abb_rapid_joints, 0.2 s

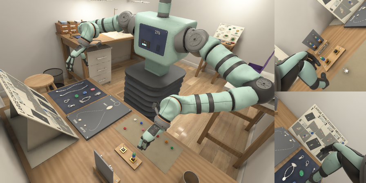R joints 43 66 -37 137 80 -107 103, 413 -217 219, 0 0 -100, 100 0 0, 81, tips 13 -10 103, 18 89 104, 3 90 105. L joints 32 77 -58 122 43 -61 88, 415 300 70, 1 0 -100, -100 4 -1, 14, tips 14 -21 91, 15 -57 92, 5 -37 60. Torso joints 302. Base. Camera 727 472 582, -63 -52 -57, -69 72 10
T_ROB_R: MoveAbsJ [42.8,66.5,-37.2,136.5,79.6,-107.5,102.6], vmax, fine, tool0;
T_ROB_R: g_MoveTo 80.6;
T_ROB_R: Set_thumb [12.7,-10.3,103.3];
T_ROB_R: Set_index [17.8,89.0,104.3];
T_ROB_R: Set_middle [3.4,89.6,105.3];
T_ROB_L: MoveAbsJ [32.0,77.0,-57.8,122.5,42.6,-61.1,87.6], vmax, fine, tool0;
T_ROB_L: g_MoveTo 14.2;
T_ROB_L: Set_thumb [14.4,-20.5,90.6];
T_ROB_L: Set_index [14.6,-57.3,92.0];
T_ROB_L: Set_middle [5.4,-37.3,60.4];
Set_torso [302.1];
Set_base [0.0,0.0,0.0];

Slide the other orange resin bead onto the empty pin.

T_ROB_R: MoveAbsJ [42.8,66.4,-37.2,136.3,79.6,-107.4,102.5], vmax, fine, tool0;
T_ROB_R: Set_thumb [12.6,-10.3,103.3];
T_ROB_L: MoveAbsJ [23.2,83.1,-57.1,128.7,33.9,-55.3,88.9], vmax, fine, tool0;
T_ROB_L: Set_thumb [14.4,-20.5,90.5];
T_ROB_L: Set_index [14.6,-56.6,91.9];
T_ROB_L: Set_middle [5.4,-37.1,61.8];
